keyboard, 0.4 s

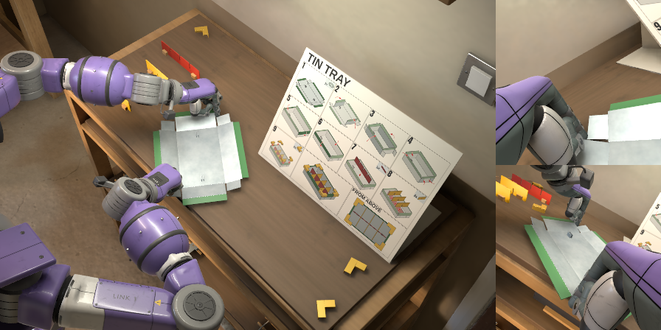R -212 1153 783, -3 97 24, 62 -17 76, 0, tips 21 44 80, 18 44 122, 6 44 74, -10 40 66. L -98 1154 1029, 34 94 5, -77 31 -56, 0, tips 21 -44 80, 18 -49 125, 6 -44 74, -10 -40 66. Base. Camera 1184, -1 80 60, 100 1 0

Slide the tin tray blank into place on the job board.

R> d43 s39 q1 index 1 1 0 L> a59 s15 k1 q3 j2
